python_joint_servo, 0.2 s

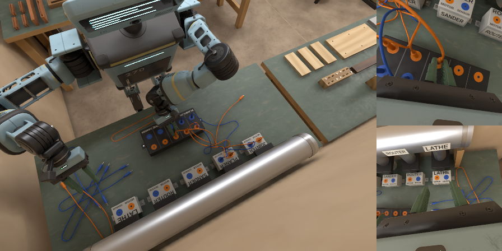R joints 124 74 -79 118 -100 75 -144, 528 -355 290, 61 10 -78, 16 -99 0, 46. L joints 134 -1 -121 122 60 -81 137, 418 3 86, 61 9 -78, 13 -99 -1, 11. Torso joints 422. Base. Camera 725 -95 935, -34 19 -92, 45 89 2
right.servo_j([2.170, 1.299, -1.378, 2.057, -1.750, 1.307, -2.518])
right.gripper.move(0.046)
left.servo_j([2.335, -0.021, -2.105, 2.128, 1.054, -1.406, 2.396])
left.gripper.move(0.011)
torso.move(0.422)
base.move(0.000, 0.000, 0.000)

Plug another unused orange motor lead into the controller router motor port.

left.servo_j([2.316, -0.030, -2.117, 2.121, 1.037, -1.408, 2.406])
left.gripper.move(0.000)
